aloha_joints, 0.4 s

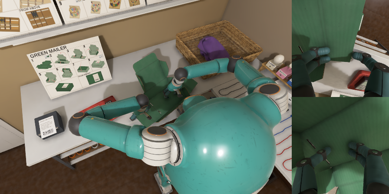R joints 70 39 -73 108 60 -82 -6, 410 -60 20, 14 4 -99, 2 100 4, 43, tips 0 -33 144, 12 27 145, -12 28 146. L joints 62 62 -78 129 49 -76 16, 352 185 8, 22 -2 -97, -33 94 -9, 50, tips 0 36 134, 12 -31 131, -12 -31 131. Torso joints 475. Base. Camera -120 346 936, 52 -22 -83, -37 -93 2
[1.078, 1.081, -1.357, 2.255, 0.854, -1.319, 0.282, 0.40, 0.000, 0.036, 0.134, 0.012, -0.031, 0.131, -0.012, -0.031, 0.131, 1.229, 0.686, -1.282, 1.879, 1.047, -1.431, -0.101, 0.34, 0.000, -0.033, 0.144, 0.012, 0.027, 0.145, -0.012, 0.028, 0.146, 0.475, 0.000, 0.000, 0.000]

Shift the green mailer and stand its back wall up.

[1.090, 1.077, -1.337, 2.263, 0.864, -1.303, 0.284, 0.24, 0.000, 0.016, 0.129, 0.012, -0.030, 0.131, -0.012, -0.031, 0.131, 1.206, 0.688, -1.290, 1.868, 1.029, -1.390, -0.115, 0.32, 0.000, -0.030, 0.145, 0.012, 0.028, 0.146, -0.012, 0.028, 0.146, 0.475, 0.000, 0.000, 0.000]
